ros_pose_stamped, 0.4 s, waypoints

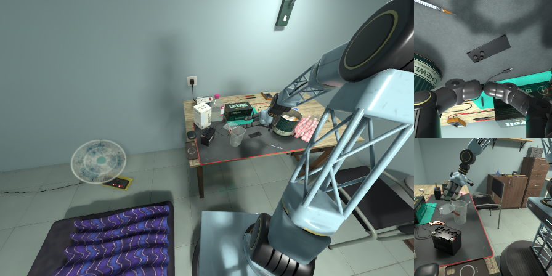R 720 -142 856, 40 -1 -92, 12 99 5, 1, tips 0 -14 158, 30 109 169, 0 11 160, -30 110 169. Base. Head 2 48. Camera 19 206 1497, 67 2 -74, 3 -100 0
pose: {position: {x: 0.7205, y: -0.1416, z: 0.8562}, orientation: {x: 0.066, y: 0.977, z: 0.011, w: 0.204}}
gripper: {position: 0.0015}
thumb: {thumb_x: 0.0000, thumb_y: -0.0138, thumb_z: 0.1578}
index: {index_x: 0.0303, index_y: 0.1088, index_z: 0.1688}
middle: {middle_x: 0.0000, middle_y: 0.0109, middle_z: 0.1603}
ring: {ring_x: -0.0303, ring_y: 0.1095, ring_z: 0.1692}
base: {forward: 0.0000, left: 0.0000, turn_left: 0.000}
head: {pan: 0.034, tilt: 0.839}

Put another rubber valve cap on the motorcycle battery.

pose: {position: {x: 0.7291, y: -0.1013, z: 0.9662}, orientation: {x: 0.066, y: 0.977, z: 0.011, w: 0.201}}
gripper: {position: 0.0000}
thumb: {thumb_x: 0.0000, thumb_y: -0.0114, thumb_z: 0.1565}
index: {index_x: 0.0303, index_y: 0.1089, index_z: 0.1682}
middle: {middle_x: 0.0000, middle_y: 0.0077, middle_z: 0.1588}
ring: {ring_x: -0.0303, ring_y: 0.1157, ring_z: 0.1639}
base: {forward: -0.0001, left: 0.0000, turn_left: 0.000}
head: {pan: 0.035, tilt: 0.839}
